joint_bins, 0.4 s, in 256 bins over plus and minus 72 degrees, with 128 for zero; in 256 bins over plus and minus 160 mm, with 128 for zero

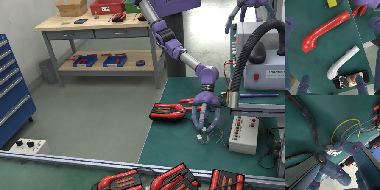R joints 40 -6 41 -27 -65 82, 824 -317 20, 51 -49 -71, 51 -49 70, 56, tips 0 35 123, 19 0 181, 0 110 179, -18 0 181. L joints 79 -20 38 70 -164 161, 738 14 423, 0 0 -100, -36 -93 0, 195, tips 0 110 179, 110 0 179, 0 -110 179, -110 0 179. Camera 1725 -931 926, -80 29 -53, 41 90 -13

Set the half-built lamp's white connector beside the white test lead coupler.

128 128 127 128 128 128 72 128 128 128 128 128 128 128 128 128 128 128 128 128 128 128 128 128 128 255 128 128 128 128 128 128 128 128 128 128 128 128
